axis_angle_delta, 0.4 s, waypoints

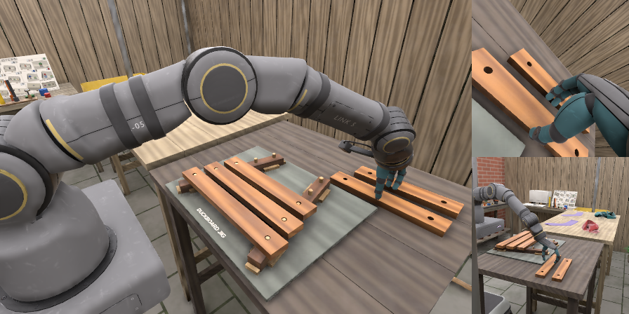R 679 -172 37, 0 0 -100, 100 3 0, 48, tips 13 9 104, 18 70 105, 3 70 105. Base. Camera 132 -360 419, 49 71 -50, 80 -59 -6

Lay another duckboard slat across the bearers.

position: 0.0 0.0 -2.2; rotation: -0.17 -0.92 -0.34 0.1; gripper: 5.0; thumb: 0.0 0.0 0.0; index: 0.0 0.0 0.0
base: 0.0 0.0 0.0
